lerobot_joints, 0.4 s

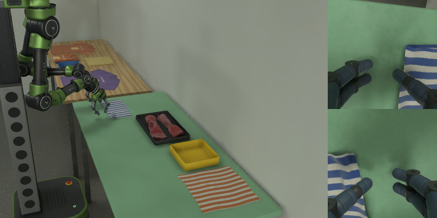R joints -38 -19 114 -31 -60 -134, 380 -58 45, 11 0 -99, -99 1 -11, 28, tips 0 -23 146, 12 23 147, -12 22 147. L joints -21 -25 119 -19 -51 -154, 381 143 44, 11 0 -99, 99 -1 11, 28, tips 0 23 146, 12 -22 147, -12 -23 147. Torso joints 738. Base. Camera -16 -2047 1014, 35 84 -43, 93 -37 3
{"right_j1.pos": -38.4, "right_j2.pos": -18.6, "right_j3.pos": 114.4, "right_j4.pos": -31.2, "right_j5.pos": -60.3, "right_j6.pos": -134.2, "right_grip.pos": 22, "right_thumb_x.pos": 0.0, "right_thumb_y.pos": -23.1, "right_thumb_z.pos": 145.5, "right_index_x.pos": 11.5, "right_index_y.pos": 22.6, "right_index_z.pos": 146.7, "right_middle_x.pos": -11.5, "right_middle_y.pos": 22.0, "right_middle_z.pos": 146.6, "left_j1.pos": -20.6, "left_j2.pos": -25.1, "left_j3.pos": 118.8, "left_j4.pos": -18.7, "left_j5.pos": -50.5, "left_j6.pos": -153.8, "left_grip.pos": 22, "left_thumb_x.pos": 0.0, "left_thumb_y.pos": 23.1, "left_thumb_z.pos": 145.6, "left_index_x.pos": 11.5, "left_index_y.pos": -22.0, "left_index_z.pos": 146.6, "left_middle_x.pos": -11.5, "left_middle_y.pos": -22.7, "left_middle_z.pos": 146.8, "t1.pos": 737.7, "forward.pos": 0.0, "left.pos": 0.0, "turn_left.pos": 0.0}

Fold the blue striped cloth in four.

{"right_j1.pos": -38.4, "right_j2.pos": -18.7, "right_j3.pos": 114.9, "right_j4.pos": -30.9, "right_j5.pos": -60.9, "right_j6.pos": -134.6, "right_grip.pos": 23, "right_thumb_x.pos": 0.0, "right_thumb_y.pos": -22.3, "right_thumb_z.pos": 145.4, "right_index_x.pos": 11.5, "right_index_y.pos": 22.7, "right_index_z.pos": 146.6, "right_middle_x.pos": -11.5, "right_middle_y.pos": 21.4, "right_middle_z.pos": 146.5, "left_j1.pos": -20.5, "left_j2.pos": -25.1, "left_j3.pos": 119.2, "left_j4.pos": -18.4, "left_j5.pos": -51.3, "left_j6.pos": -154.2, "left_grip.pos": 22, "left_thumb_x.pos": 0.0, "left_thumb_y.pos": 22.6, "left_thumb_z.pos": 145.5, "left_index_x.pos": 11.5, "left_index_y.pos": -21.5, "left_index_z.pos": 146.5, "left_middle_x.pos": -11.5, "left_middle_y.pos": -22.4, "left_middle_z.pos": 146.7, "t1.pos": 737.7, "forward.pos": 0.0, "left.pos": 0.1, "turn_left.pos": 0.0}
